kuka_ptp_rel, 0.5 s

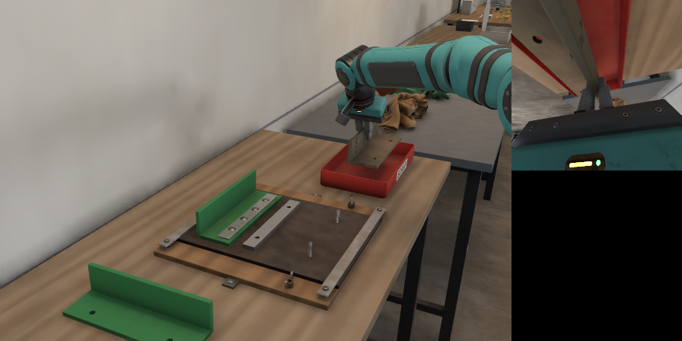R joints 37 13 89 -25 59 56, 649 -548 943, 5 -49 -87, 99 10 0, 9. Camera 149 714 1402, 51 -76 -39, -83 -56 1

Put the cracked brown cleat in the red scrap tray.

PTP_REL {A1 0.00, A2 0.36, A3 1.82, A4 -0.56, A5 -1.95, A6 1.07}
GRIP(0.2)
